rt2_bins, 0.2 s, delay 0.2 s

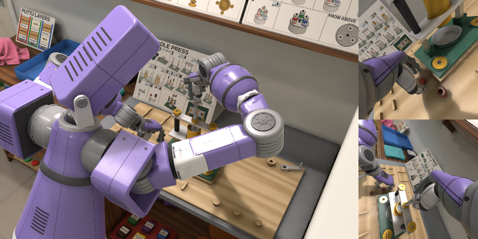R 488 -104 313, 0 -1 -100, 67 74 -1, 21, tips 15 28 124, 24 63 126, 6 64 125, -10 40 62. L 447 57 49, 0 -1 -100, -96 28 0, 45, tips 15 -17 124, 24 -76 125, 6 -77 125, -10 -40 66. Base. Camera -414 -585 1100, 65 39 -65, 52 -85 1

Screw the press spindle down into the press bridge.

0 129 129 128 129 127 47 240 128 128 128 128 128 128 128 128 128 128 129 127 128 128 128 128 128 128 137 128 128 128 128 128 128 128 128 128 128 128 128 128 128 128
